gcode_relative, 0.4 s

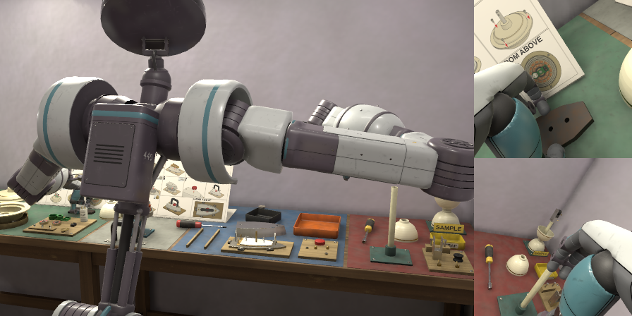R 585 -427 333, 28 -12 -95, 81 -51 30, 61, tips 21 17 153, 34 99 154, 9 99 154. L 757 778 4, -2 0 -100, -99 -11 2, 29, tips 24 -24 136, 24 -93 138, 9 -54 80. Base. Camera -988 -625 677, 92 35 -20, 36 -93 0

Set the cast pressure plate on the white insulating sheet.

T1 G91 G1 X0.0 Y0.0 Z0.0 A0.0 B0.0 C0.0 S61.3
T2 G91 G1 X-1.3 Y-0.3 Z27.8 A0.0 B0.0 C0.0 S14.2
T2 M100 (middle) 0.0 -1.0 -1.3
